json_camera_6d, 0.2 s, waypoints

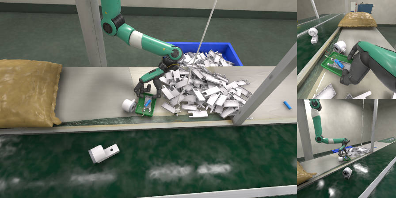R -5 -4 969, -8 94 35, -100 -7 -5, 26, tips 26 25 134, 26 89 135, 9 55 81. Camera 1532, 7 -61 -79
{"arm": {"position": [-0.005, -0.004, 0.969], "rotation": [0.020, 0.348, -0.937, -0.997, -0.065, -0.045], "gripper": 0.026, "thumb": [0.026, 0.025, 0.134], "index": [0.026, 0.089, 0.135], "middle": [0.009, 0.055, 0.081]}}

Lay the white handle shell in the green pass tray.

{"arm": {"position": [-0.005, -0.004, 0.969], "rotation": [0.020, 0.348, -0.937, -0.997, -0.065, -0.046], "gripper": 0.031, "thumb": [0.025, 0.022, 0.134], "index": [0.025, 0.091, 0.135], "middle": [0.009, 0.056, 0.088]}}
